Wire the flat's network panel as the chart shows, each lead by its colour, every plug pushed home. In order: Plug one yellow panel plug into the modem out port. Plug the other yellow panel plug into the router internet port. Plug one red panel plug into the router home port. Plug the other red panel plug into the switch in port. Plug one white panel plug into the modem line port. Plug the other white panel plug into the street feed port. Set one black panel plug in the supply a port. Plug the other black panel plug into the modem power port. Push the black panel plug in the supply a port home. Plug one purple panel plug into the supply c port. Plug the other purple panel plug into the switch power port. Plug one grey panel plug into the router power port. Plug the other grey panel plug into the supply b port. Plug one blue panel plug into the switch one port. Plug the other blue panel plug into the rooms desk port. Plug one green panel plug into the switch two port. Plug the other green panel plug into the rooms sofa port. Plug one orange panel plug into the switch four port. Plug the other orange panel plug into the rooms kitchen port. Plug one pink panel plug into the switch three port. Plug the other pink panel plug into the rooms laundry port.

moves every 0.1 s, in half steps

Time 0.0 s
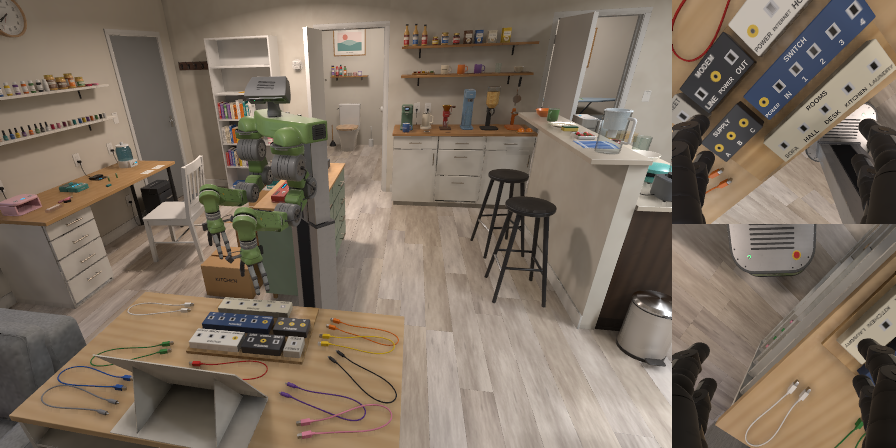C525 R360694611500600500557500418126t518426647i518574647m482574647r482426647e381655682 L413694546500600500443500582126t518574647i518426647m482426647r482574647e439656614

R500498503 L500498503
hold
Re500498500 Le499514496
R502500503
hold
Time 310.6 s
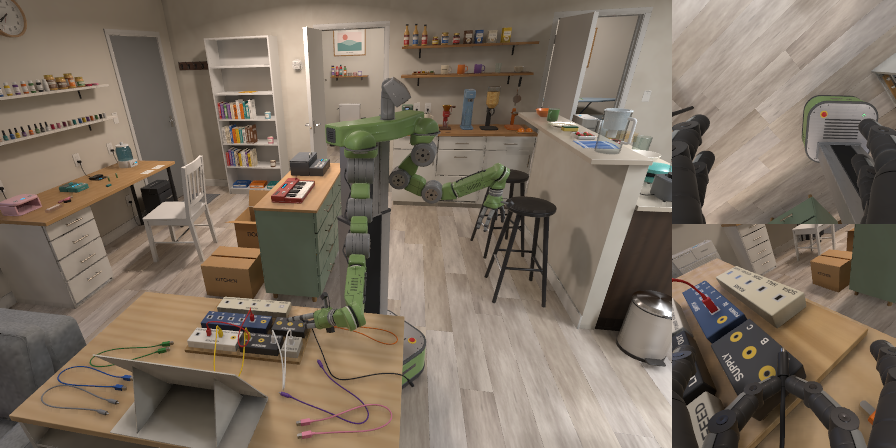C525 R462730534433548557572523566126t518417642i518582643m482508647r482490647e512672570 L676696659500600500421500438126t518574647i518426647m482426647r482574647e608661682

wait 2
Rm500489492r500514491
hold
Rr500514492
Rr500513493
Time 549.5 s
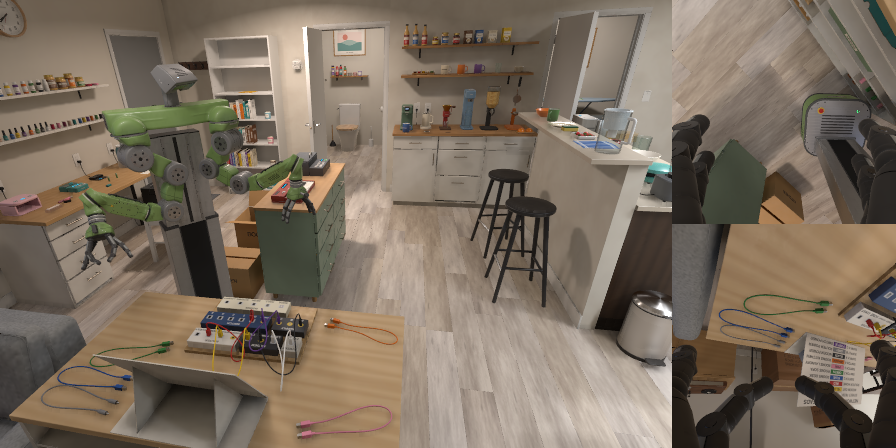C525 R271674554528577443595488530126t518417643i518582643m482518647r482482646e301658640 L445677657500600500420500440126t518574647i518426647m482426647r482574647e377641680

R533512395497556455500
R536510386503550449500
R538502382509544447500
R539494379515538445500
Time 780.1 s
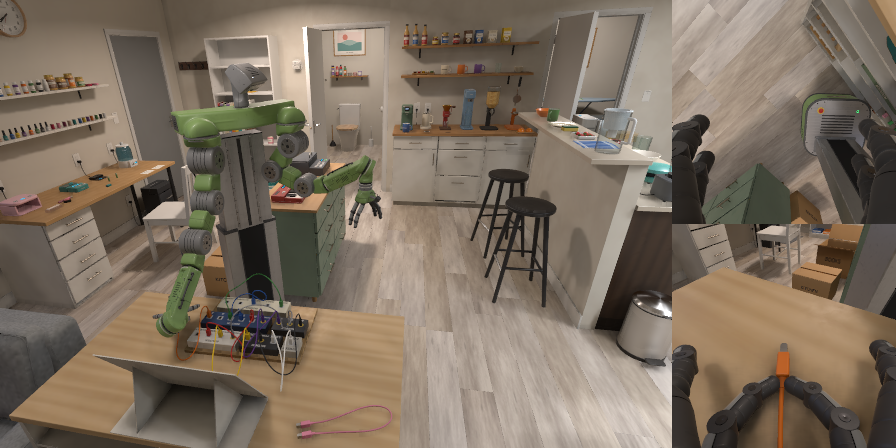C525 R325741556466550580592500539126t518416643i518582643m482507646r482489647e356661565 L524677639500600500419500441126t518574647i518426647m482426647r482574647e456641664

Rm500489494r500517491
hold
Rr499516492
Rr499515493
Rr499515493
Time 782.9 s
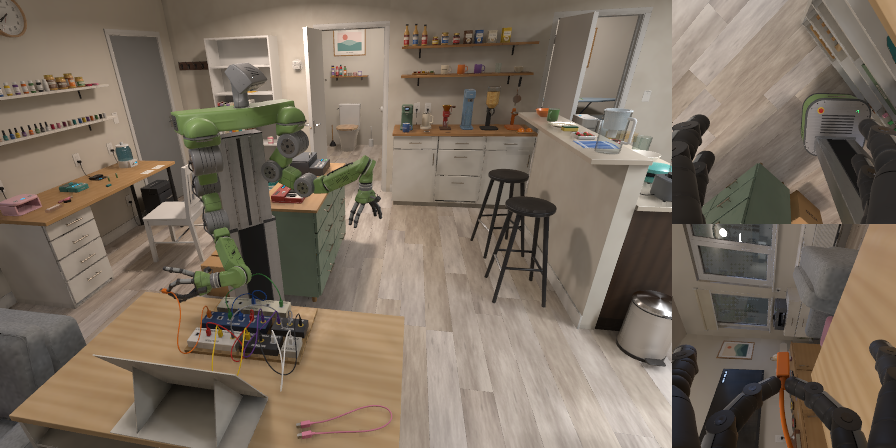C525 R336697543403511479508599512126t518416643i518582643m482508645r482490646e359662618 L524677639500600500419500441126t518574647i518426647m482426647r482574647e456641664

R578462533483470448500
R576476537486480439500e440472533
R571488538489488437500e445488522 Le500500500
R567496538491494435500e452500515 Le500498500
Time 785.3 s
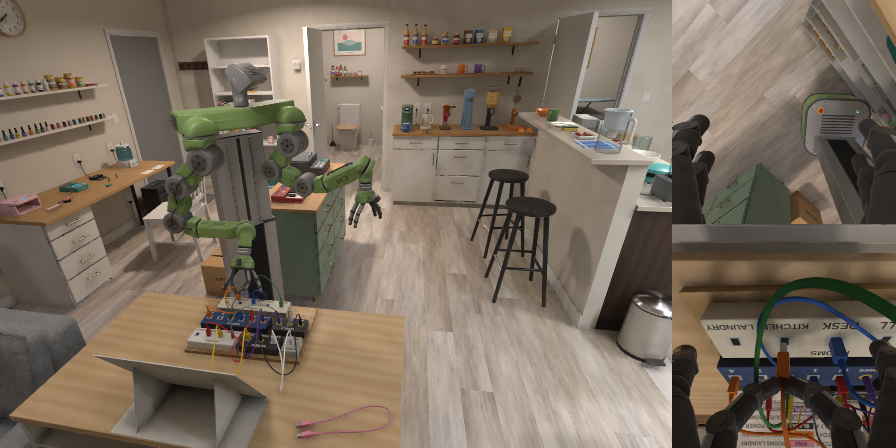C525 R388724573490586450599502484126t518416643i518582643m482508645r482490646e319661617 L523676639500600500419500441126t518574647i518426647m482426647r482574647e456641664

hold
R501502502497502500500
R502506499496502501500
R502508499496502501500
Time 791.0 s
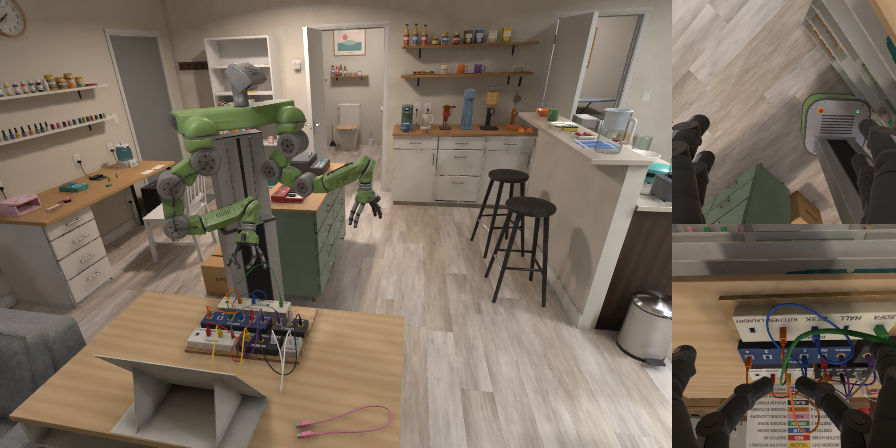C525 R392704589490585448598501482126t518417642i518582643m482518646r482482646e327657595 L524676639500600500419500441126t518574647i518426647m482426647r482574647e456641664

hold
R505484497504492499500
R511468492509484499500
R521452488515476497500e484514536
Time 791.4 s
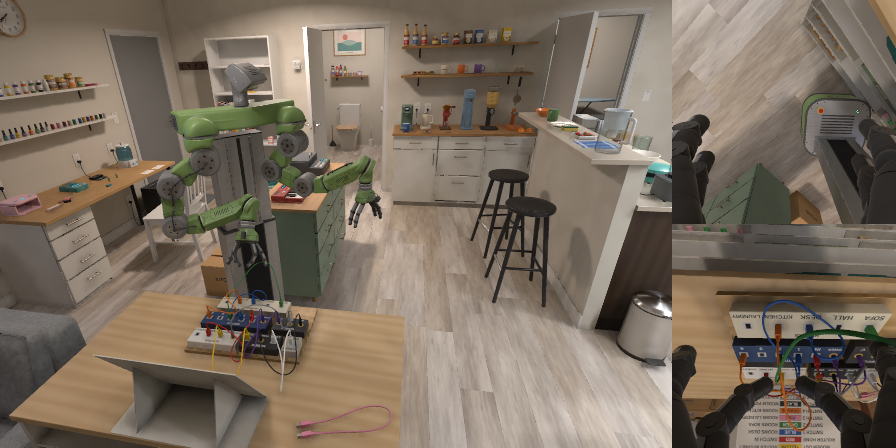C525 R394700588494587452599501490126t518417642i518582643m482518646r482482646e325657597 L523676639500600500419500441126t518574647i518426647m482426647r482574647e456641664

R526442484518470497500e491520553 Le502502499
R529436482519468496500e502512565
R532436482517468496500e516502567
R530442483515470497500e529500561
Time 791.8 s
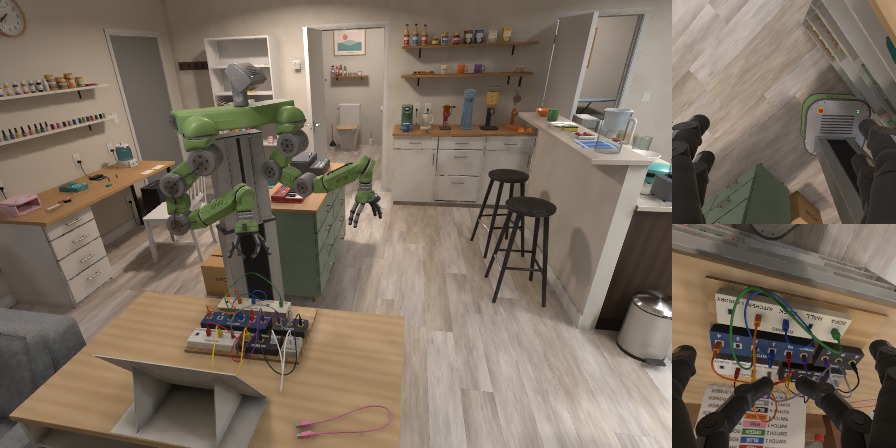C525 R400687585506593464599498512126t518417642i518582643m482518646r482482646e325659610 L523676639500600500419500441126t518574647i518426647m482426647r482574647e456641664

R527450486515472497500
R522462489510478497500
R516474491508484497500
R507484495504492499500
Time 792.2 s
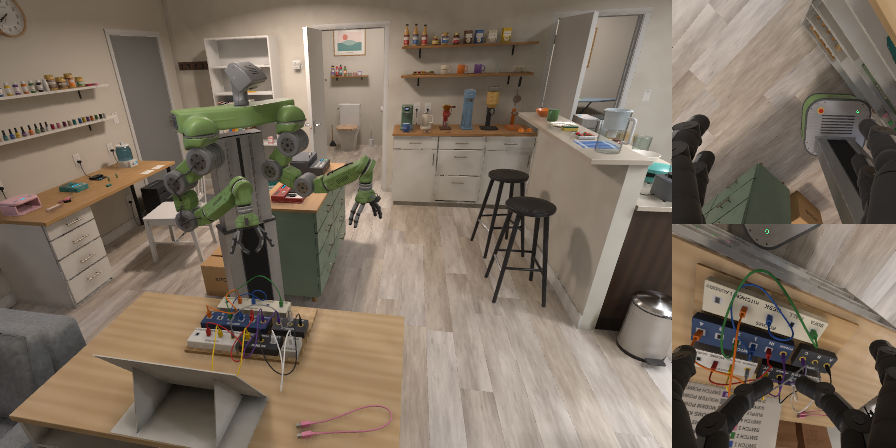C525 R405680583512595472597495526126t518417642i518582643m482518646r482482646e332659618 L524676639500600500419500441126t518574647i518426647m482426647r482574647e456641664

R502494499
hold
hold
hold
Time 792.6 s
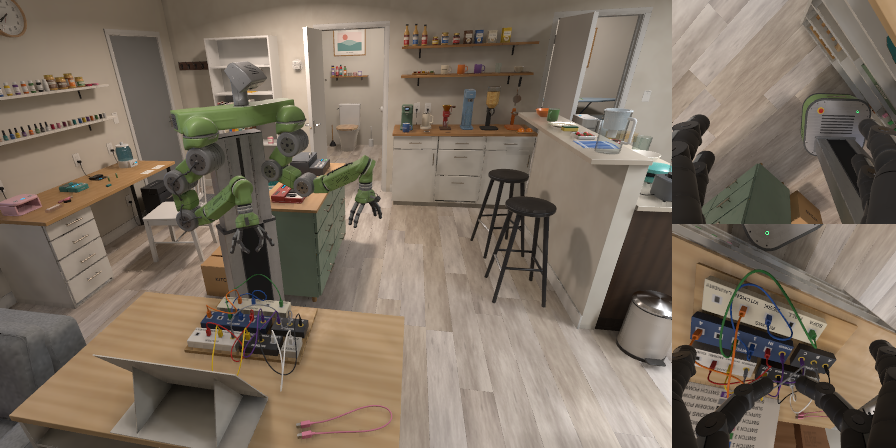C525 R405680583512595472597496526126t518417642i518582643m482518646r482482646e333659618 L523676639500600500419500441126t518574647i518426647m482426647r482574647e456641664

hold
hold
hold
B502501500
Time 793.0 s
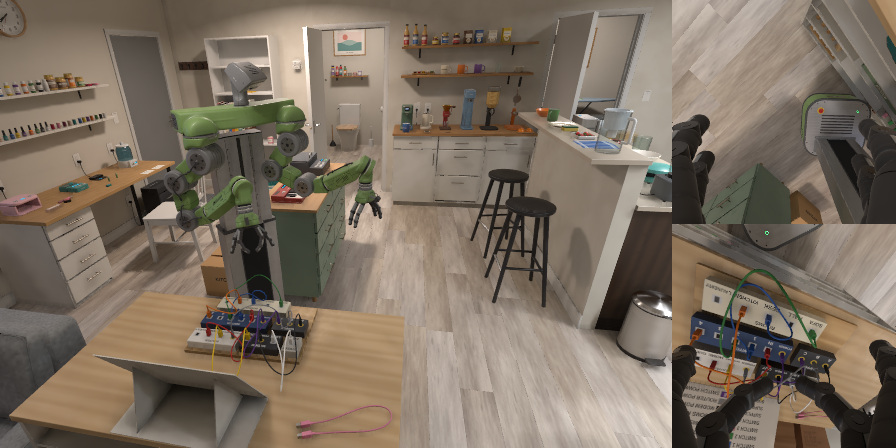C525 R405680583512595472597496526126t518417642i518582643m482518646r482482646e333659618 L524676639500600500419500441126t518574647i518426647m482426647r482574647e456641664

B506505500
B511511500
B517517500
B523522500
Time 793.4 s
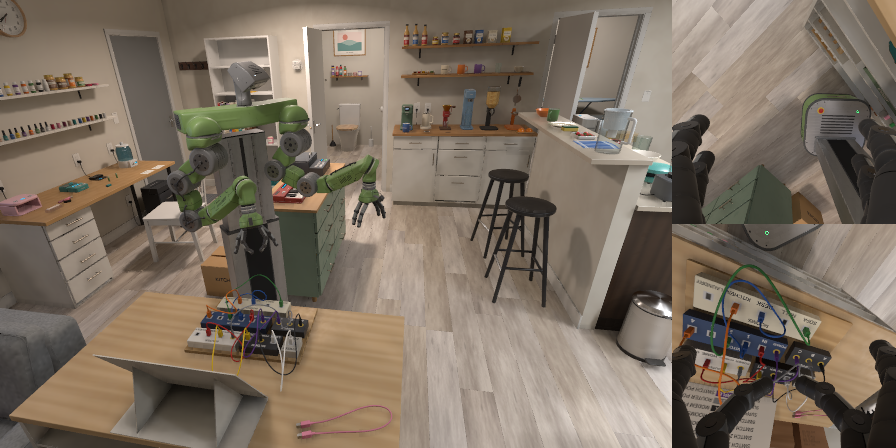C525 R411680582512595472597495526126t518417642i518582643m482518646r482482646e339659617 L529676638500600500419500441126t518574647i518426647m482426647r482574647e461641663

B529527500
B534532499
B539537499
B542540500
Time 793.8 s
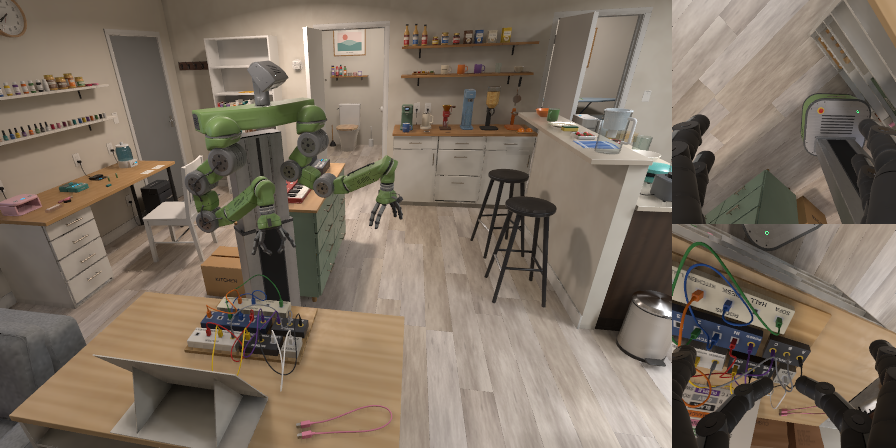C525 R431680578512595472597495525126t518417642i518582643m482518646r482482646e357659614 L550676634500600500419500441126t518574647i518426647m482426647r482574647e480641659

B546543500
B549546500
B552549499
B553550499
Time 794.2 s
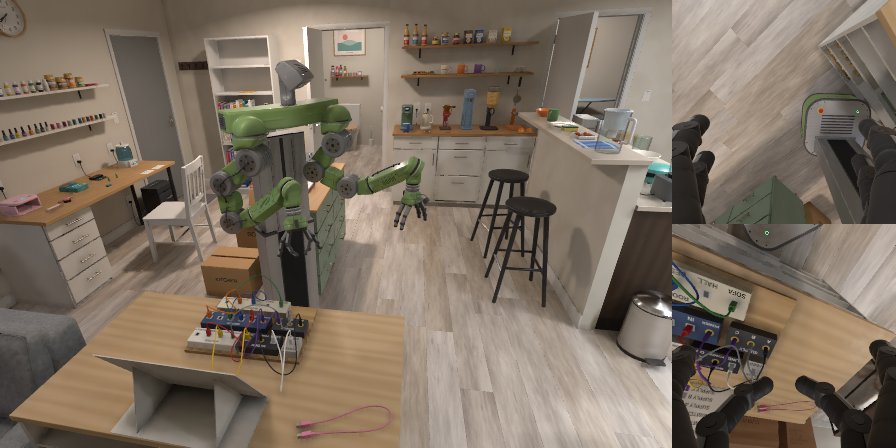C525 R458680573512595472597495525126t518417642i518582643m482518646r482482646e384659609 L577676629500600500419500441126t518574647i518426647m482426647r482574647e506641654

B554551499
B555552500
B555552500
B554551499
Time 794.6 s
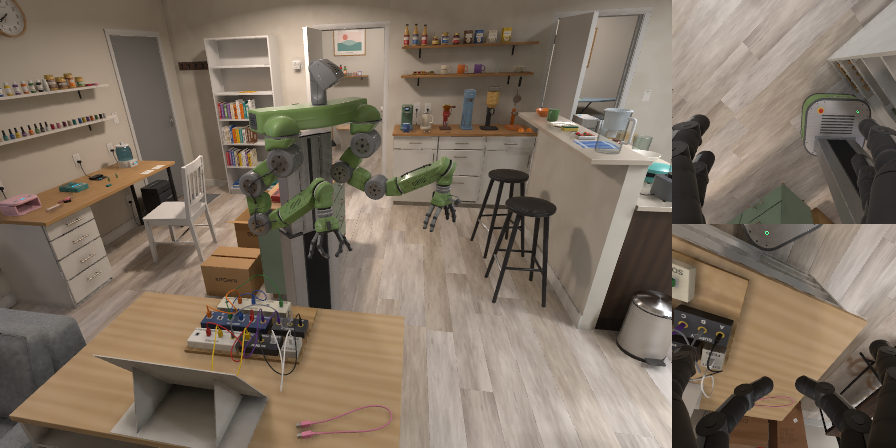C525 R489680568512595472597496525126t518417642i518582643m482518646r482482646e414659603 L608677623500600500419500441126t518574647i518426647m482426647r482574647e537641649

B552549499
B551548500
B548545500
B545542500
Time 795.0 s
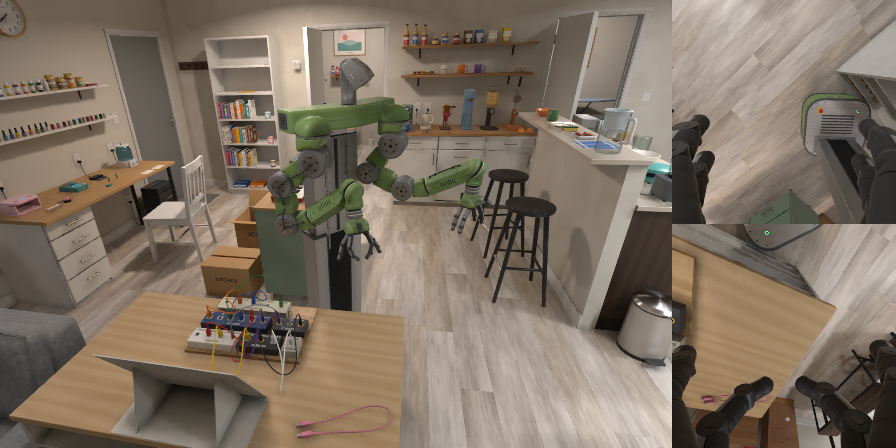C525 R517680562511595472597496525126t518417642i518582643m482518646r482482646e442659598 L636677618500600500419500441126t518574647i518426647m482426647r482574647e565641643

B541539499
B536535499
B531530499
B526525500
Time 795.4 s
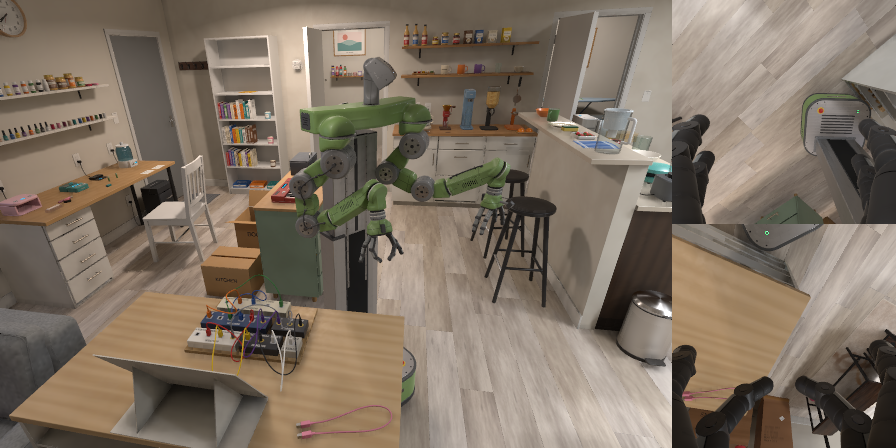C525 R537680559511595472597496525126t518417642i518582643m482518646r482482646e463659595 L656677614500600500419500441126t518574647i518426647m482426647r482574647e586641639

B521520500
B516514500
B510509500
hold
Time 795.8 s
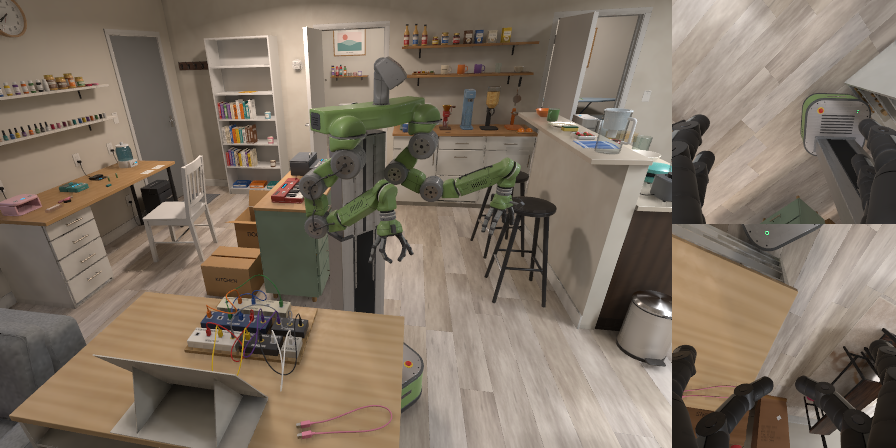C525 R545680557511595472597496525126t518417642i518582643m482518646r482482646e472659593 L664677612500600500419500441126t518574647i518426647m482426647r482574647e595641638

hold
hold
hold
hold
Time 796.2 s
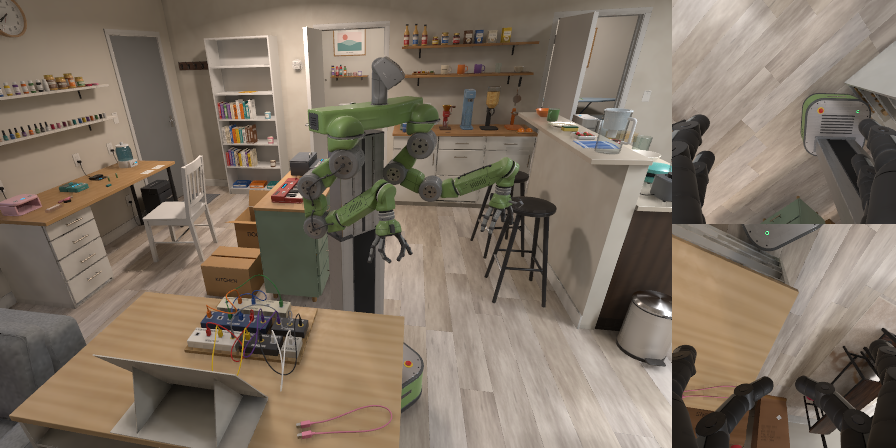C525 R543680558512595472597495525126t518417642i518582643m482518646r482482646e473659593 L662676613500600500419500441126t518574647i518426647m482426647r482574647e596641638

hold
R502500496
R496500488
R490502475e509502523
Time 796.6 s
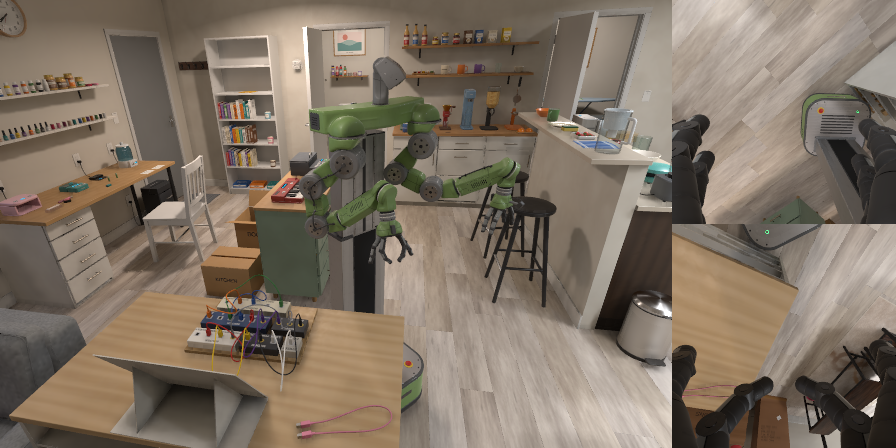C525 R544680556512595472597495525126t518417642i518582643m482518646r482482646e473659594 L663677612500600500419500441126t518574647i518426647m482426647r482574647e596641638

R483520458500492507500e520508535
R476542443500484514500e537512538
R471562425503472528500
R466570411505462538500
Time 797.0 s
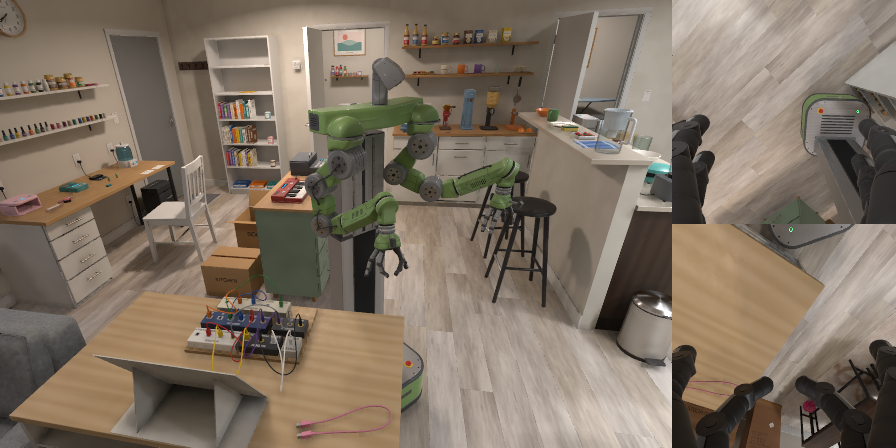C525 R538690543502597475592508539126t518417642i518582643m482518646r482482646e481662600 L663676613500600500419500441126t518574647i518426647m482426647r482574647e596641638

R461572405506458543500e573530482
R456568401503460542500
R452564399502464540500
R452558399504466539500
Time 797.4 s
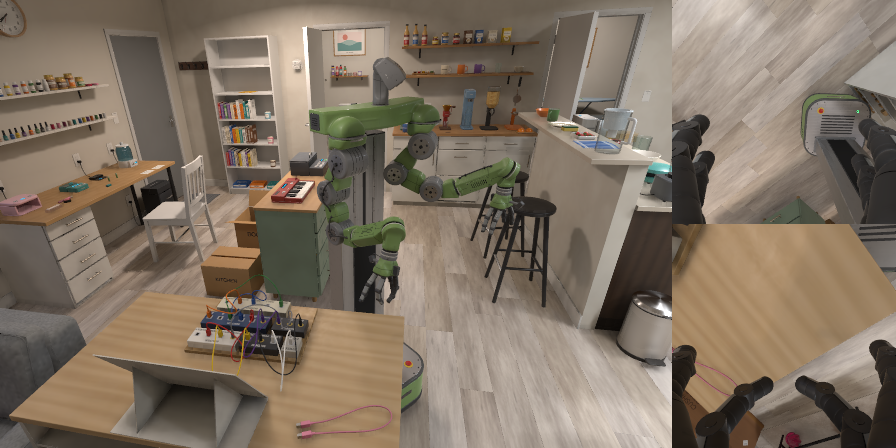C525 R529704522481595477573530562126t518417642i518582643m482518646r482482646e495669595 L663677612500600500419500441126t518574647i518426647m482426647r482574647e596641638

R448552397505468541500
R445544396505468541500
R443536393506470540500
R442528391506470540500
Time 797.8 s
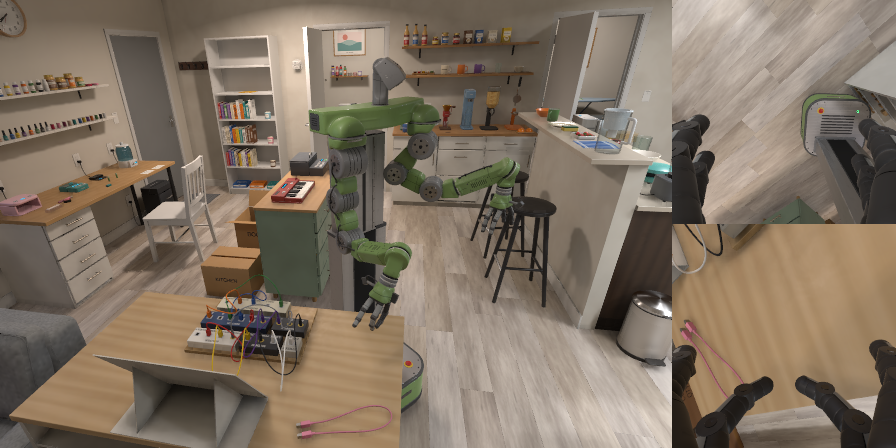C525 R518712501460589476547542577126t518417642i518582643m482518646r482482646e504674583 L663676612500600500419500441126t518574647i518426647m482426647r482574647e596641638

R439518391507472541500
R438508392509472540500
R435496392512472541500
R434488395512472541500
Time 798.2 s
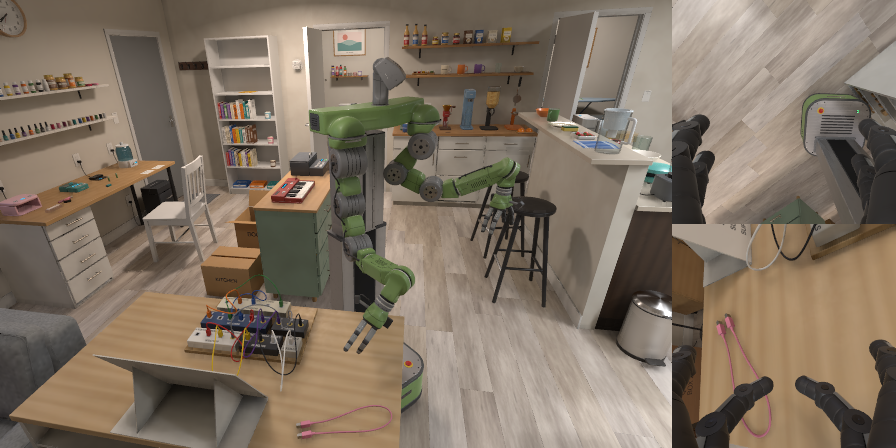C525 R504714478441577474519544588126t518417642i518582643m482518646r482482646e511673567 L663676612500600500419500441126t518574647i518426647m482426647r482574647e596641638

R435476396515474541500
R435468399517474542500
R435456402519472543500
R435452406521470544500
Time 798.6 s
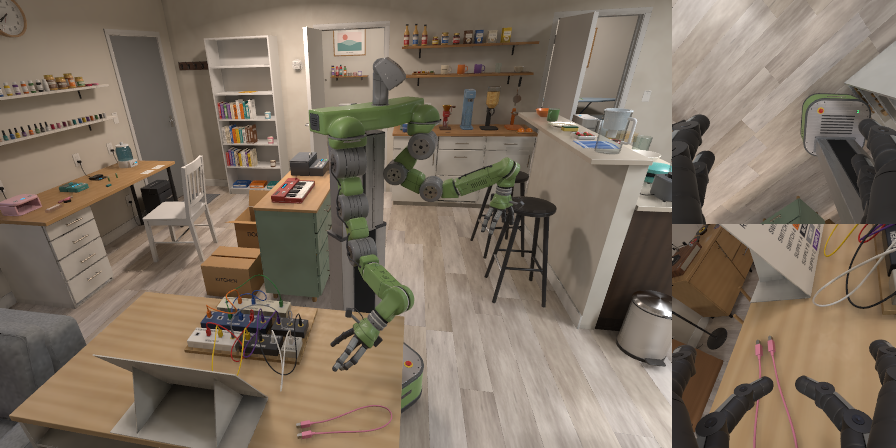C525 R490707457426561471490533594126t518417642i518582643m482518646r482482646e514668551 L663676612500600500419500441126t518574647i518426647m482426647r482574647e596641638

R443448418526470543500
R453450431526472540500
R467460450523476535500
R480472465521480529500
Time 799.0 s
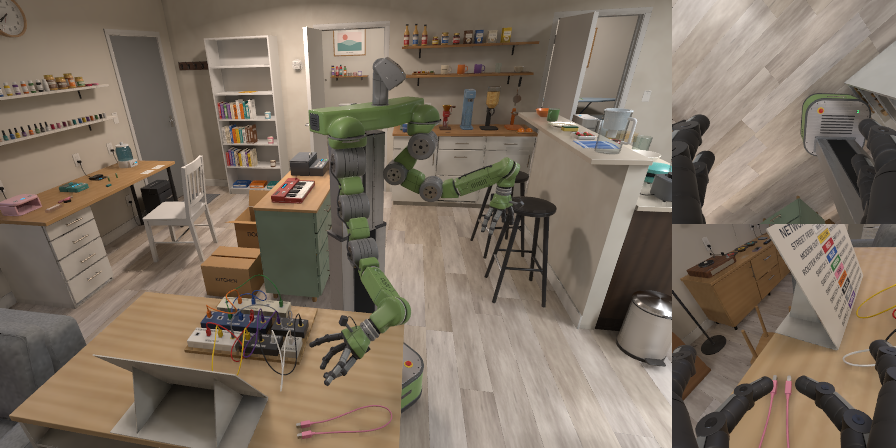C525 R481698444417546467468509594126t518417642i518582643m482518646r482482646e514663540 L663676612500600500419500441126t518574647i518426647m482426647r482574647e596641638

R490484480515484521500
R495492489510488515500
R498496497
R497496500
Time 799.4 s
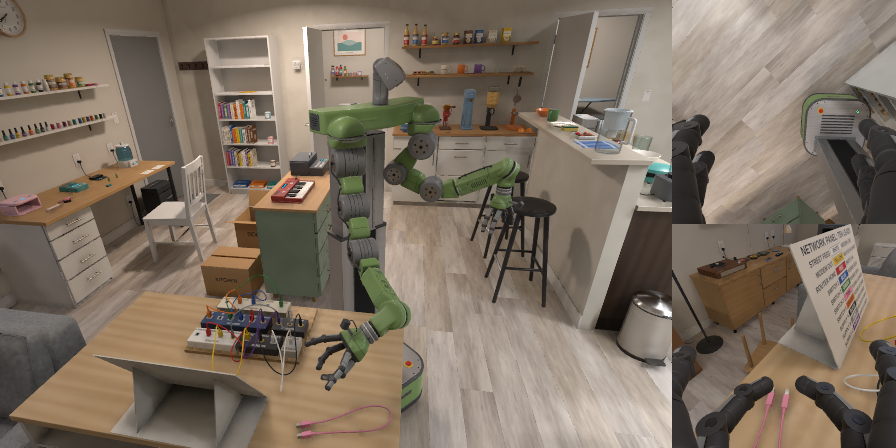C525 R479696441416541465461500592126t518417642i518582643m482518646r482482646e515662538 L663676612500600500419500441126t518574647i518426647m482426647r482574647e596641638

R498498501500498500500
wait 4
R500498503
hold
R498496504
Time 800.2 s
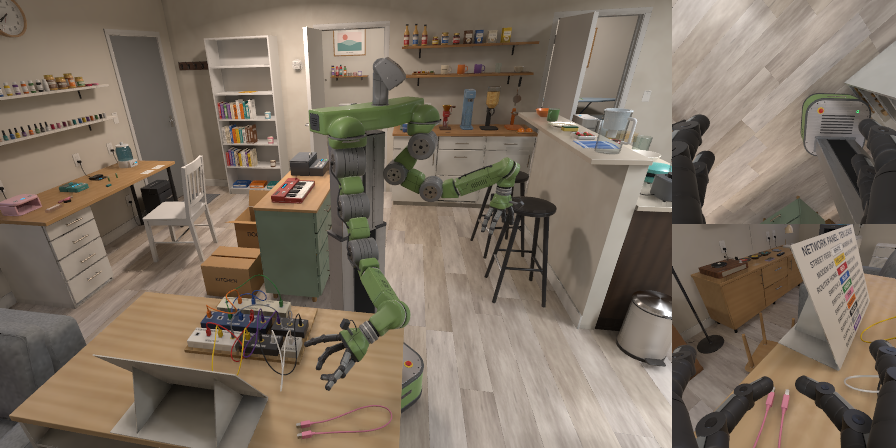C525 R479696441416541464461500592126t518417642i518582643m482518646r482482646e514662538 L663676612500600500419500441126t518574647i518426647m482426647r482574647e596641638

hold
R500498503
hold
R501502502 L500502503
R498512501e500512497 L500512503e502512499
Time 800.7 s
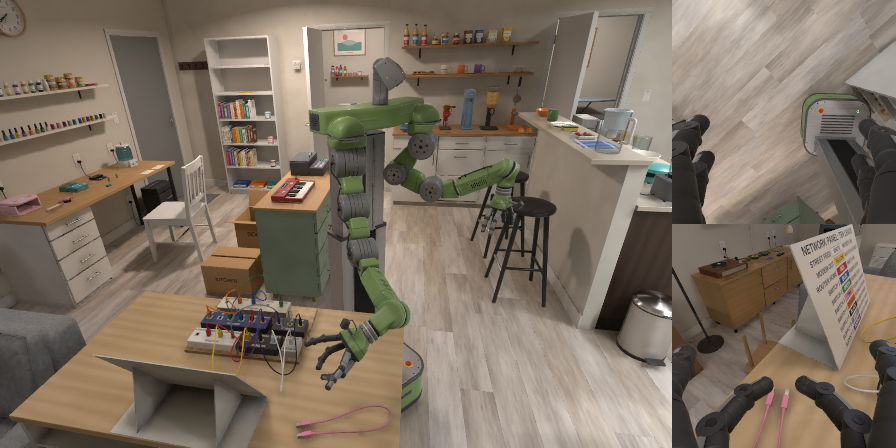C525 R479697441416541464461500592126t518417642i518582643m482518646r482482646e514662538 L663677612500600500419500441126t518574647i518426647m482426647r482574647e596641638

R498526501e500528497 L500528503e502528499
R500540503e502544499 L498542501e502542499
R500550503e502548499 L498552501e502552499
R500560503e502550496 L498560501e500560500
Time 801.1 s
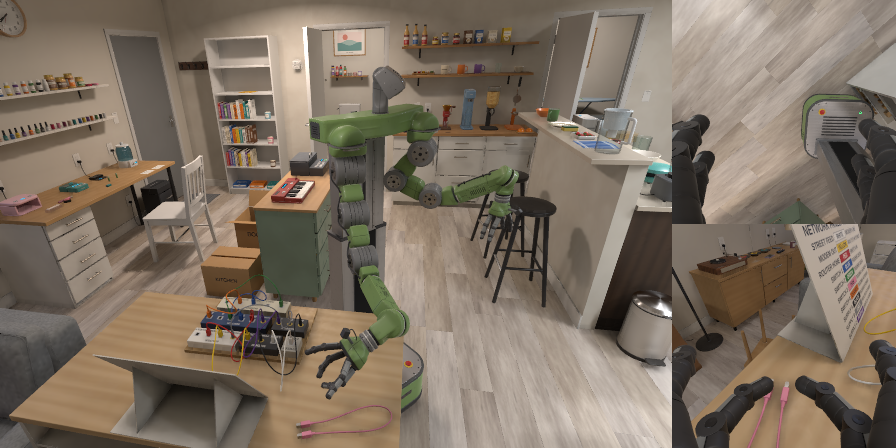C525 R479706441416541464461500592126t518417642i518582643m482518646r482482646e514670538 L663686612500600500419500441126t518574647i518426647m482426647r482574647e595649638

R498558501e502548496 L500558503e502556499
R498550501e500546497 L500550503e502550499
R500542503e502546499 L500544503e502546499
R500542503e502546499 L500544503e502546499
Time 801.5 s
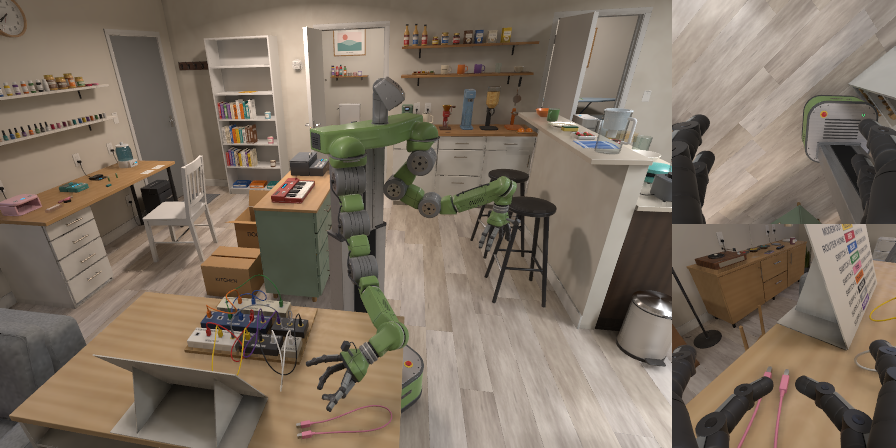C525 R479717441416541464461500592126t518417642i518582643m482518646r482482646e514679538 L663697612500600500419500441126t518574647i518426647m482426647r482574647e595660638

R500544503e500546497 L498546501e502546499
R498544501e500546497 L498544501e502546499
R498542501e502548499 L498542501e502544499
R498534501e502548499 L501534502e502538499
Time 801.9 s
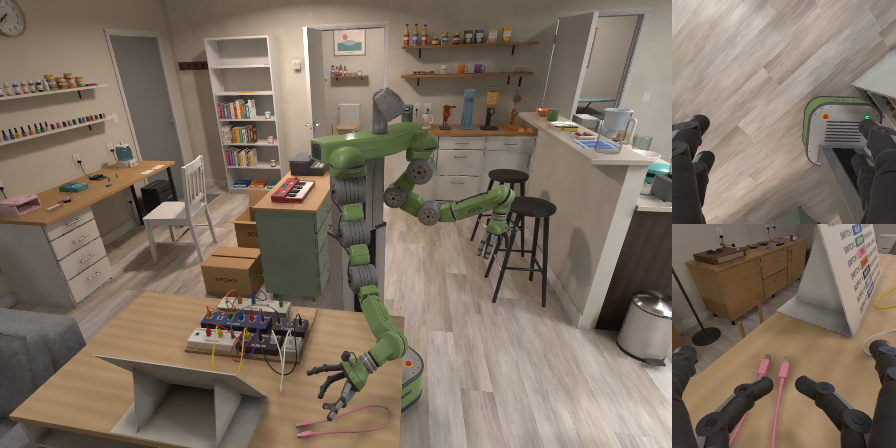C525 R479726441416541464461500592126t518417642i518582643m482518646r482482646e514689538 L663706612500600500419500441126t518574647i518426647m482426647r482574647e595670638

R500522503e502536499 L500524503e502526499
hold
hold
hold
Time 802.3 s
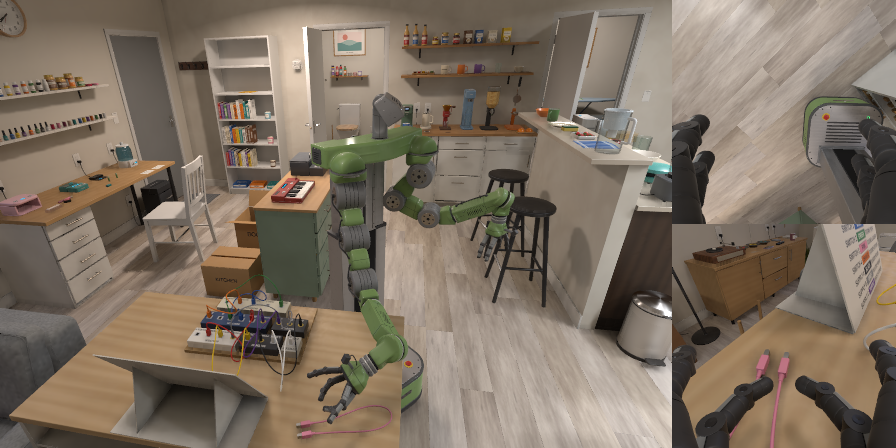C525 R479728441416541464461500592126t518417642i518582643m482518646r482482646e514694539 L663708612500600500419500441126t518574647i518426647m482426647r482574647e595673638

hold
hold
R492506496
R484514492498502501500
R473524487
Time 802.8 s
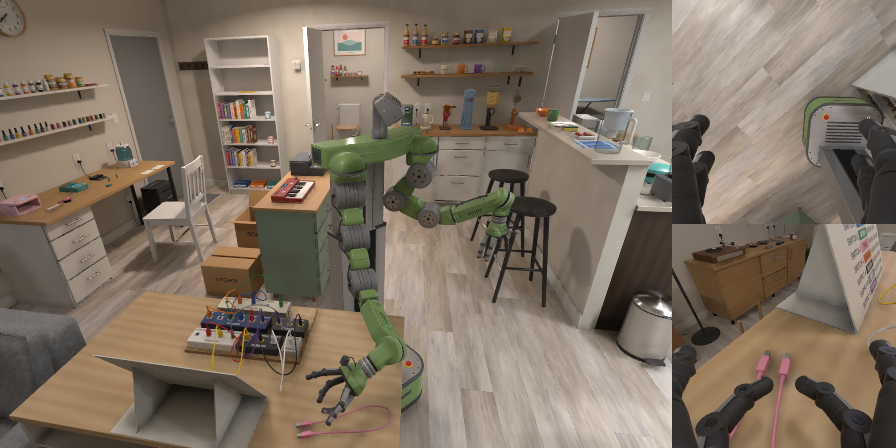C525 R478729440416540465461500592126t518417642i518582643m482518646r482482646e514693537 L663708612500600500419500441126t518574647i518426647m482426647r482574647e596673638

R468528483500502500500
R466532483
R470534485499502498500
R481534491
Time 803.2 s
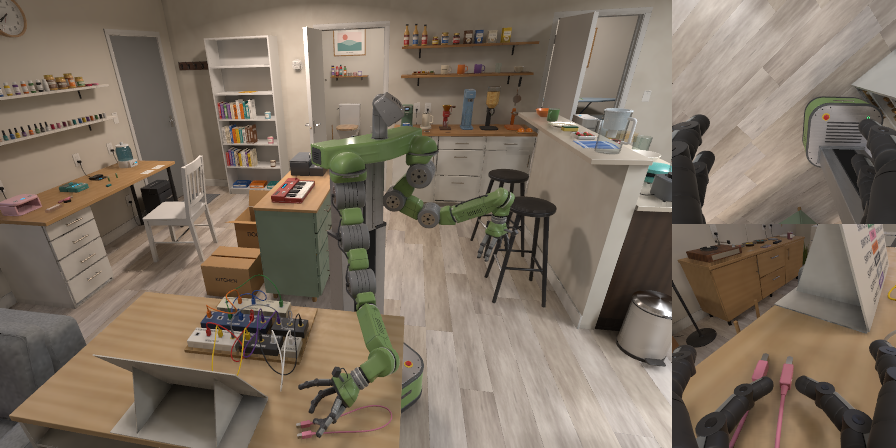C525 R471736437415540466463500593126t518417642i518582643m482518646r482482646e512689531 L663708612500600500419500441126t518574647i518426647m482426647r482574647e596673638

R493528497
R501524502
R502516503
R501508502
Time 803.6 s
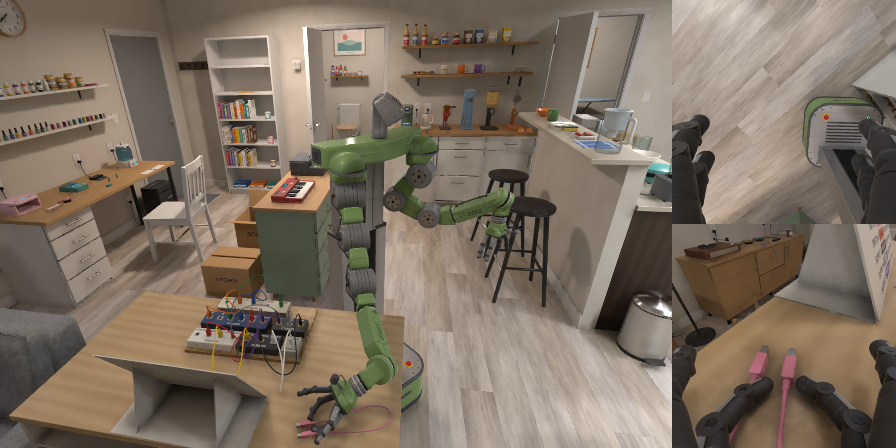C525 R471741436415541466463501593126t518417642i518582643m482518646r482482646e513687528 L663708612500600500419500441126t518574647i518426647m482426647r482574647e595673638

R500502503
hold
Rm500499501
hold
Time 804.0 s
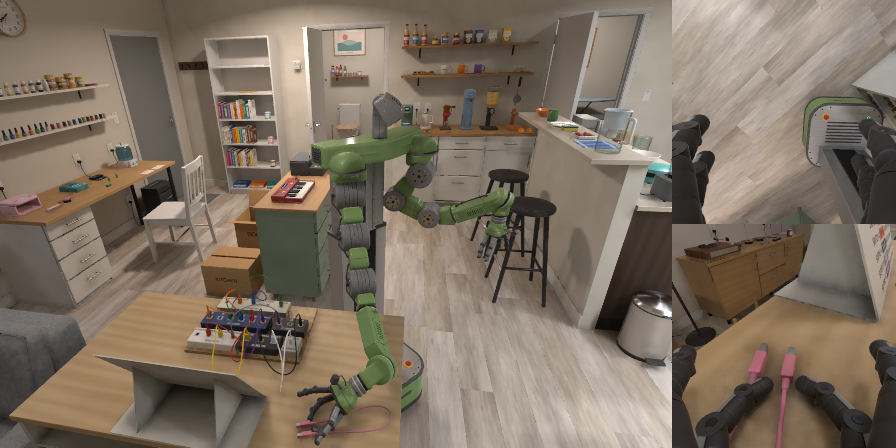C525 R471742436415541466463501593126t518417642i518582643m482518647r482482646e513687528 L663708612500600500419500441126t518574647i518426647m482426647r482574647e596673638

Rm500500501r500509500
Rm500484497r500514498
Rm500480496
hold
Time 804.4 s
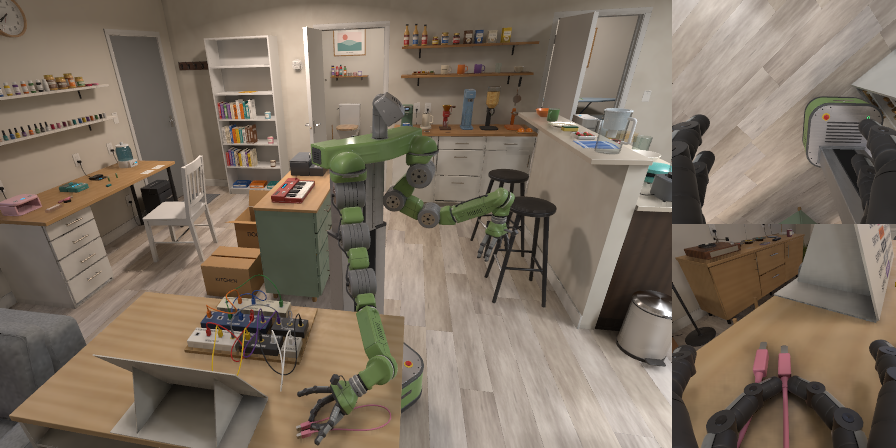C525 R471742436415541466463500593126t518417642i518582643m482509647r482490646e513687528 L663708612500600500419500441126t518574647i518426647m482426647r482574647e596673638

Rm500488496r500509497
Rr500514494
Rr500519491
Rr500522488
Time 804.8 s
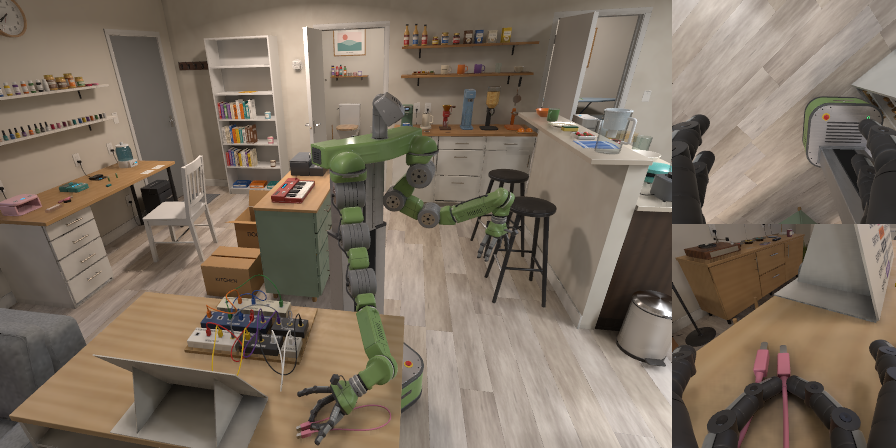C525 R471742436415541466463501593126t518417642i518582643m482509647r482491646e513687528 L663708612500600500419500441126t518574647i518426647m482426647r482574647e596673638

Rr500525486
Rr500525485
Rr500525485
hold
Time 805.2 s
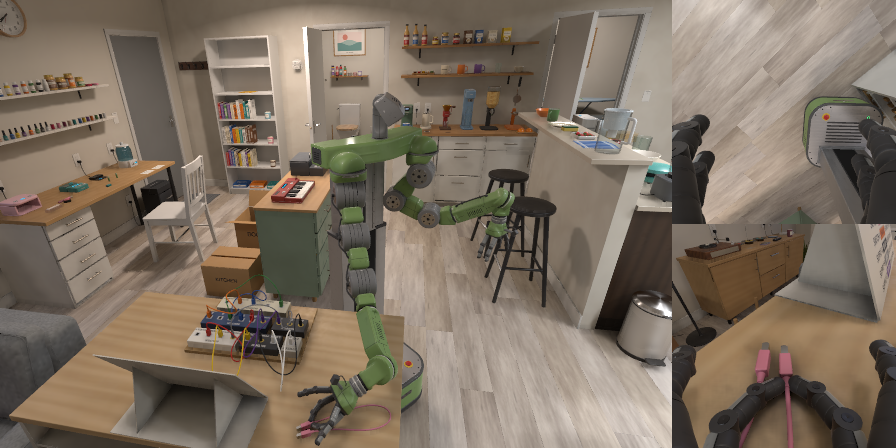C525 R471742436415541466463501593126t518417642i518582643m482511647r482493645e513687528 L663708612500600500419500441126t518574647i518426647m482426647r482574647e596673638

hold
Rm500485491r500512491
Rm500484491
hold
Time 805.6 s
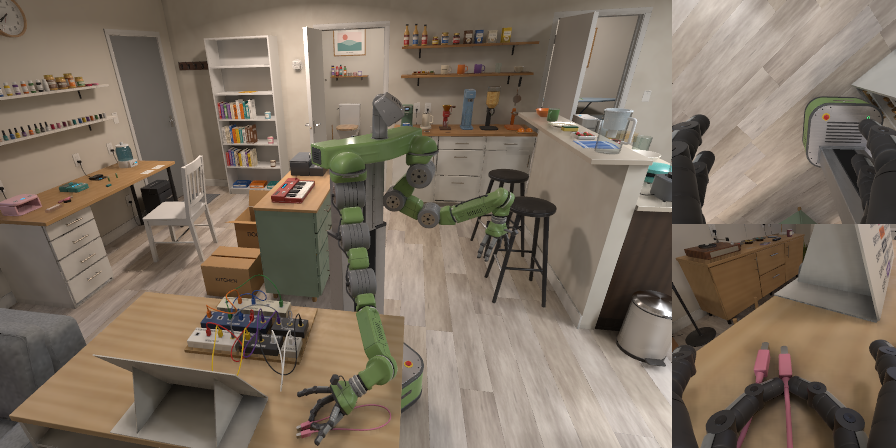C525 R471742436415541466463501593126t518417642i518582643m482510646r482492644e513687528 L663708612500600500419500441126t518574647i518426647m482426647r482574647e595673638

Rm500486493
Rm500487493
Rr500513492
hold
